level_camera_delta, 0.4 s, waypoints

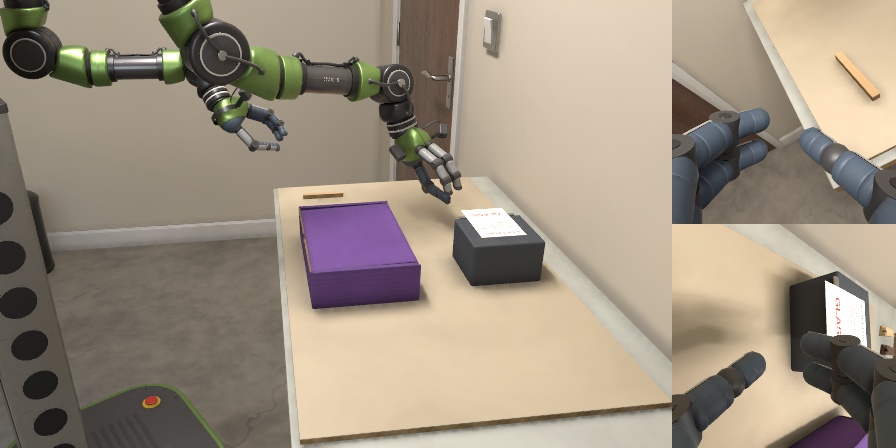R 206 436 1084, 52 58 -62, 14 -78 -62, 24, tips 0 -21 146, 12 19 147, -12 20 147. L -143 409 1346, 83 56 6, -27 49 -83, 20, tips 0 19 146, 12 -18 147, -12 -18 146. Base. Camera 1389, -1 42 91, 100 2 0

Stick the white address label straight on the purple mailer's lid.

R512503459483506494501t500500500i500500500m500500500 L500500500500500500499t500500500i500500500m500500500 B500500500
